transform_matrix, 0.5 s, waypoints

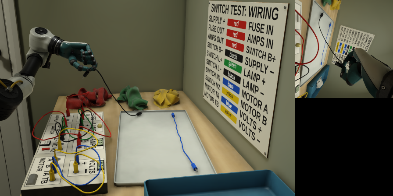R 319 -542 258, -41 -79 -45, 89 -46 0, 0, tips 16 38 106, 20 51 108, 7 45 64, -10 43 57, -22 42 51. Base. Camera -571 -1143 503, 87 38 -31, 40 -92 0
matrix: 0.209 0.888 -0.410 0.319 0.397 -0.460 -0.794 -0.542 -0.894 0.003 -0.448 0.258; gripper: 0.000; thumb: 0.016 0.038 0.106; index: 0.020 0.051 0.108; middle: 0.007 0.045 0.064; ring: -0.010 0.043 0.057; little: -0.022 0.042 0.051
base: 0.000 0.000 0.000

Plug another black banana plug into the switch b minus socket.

matrix: 0.252 0.874 -0.415 0.247 0.429 -0.485 -0.762 -0.522 -0.867 0.014 -0.498 0.160; thumb: 0.019 0.049 0.100; index: 0.021 0.040 0.101; ring: -0.010 0.043 0.056; little: -0.021 0.041 0.051
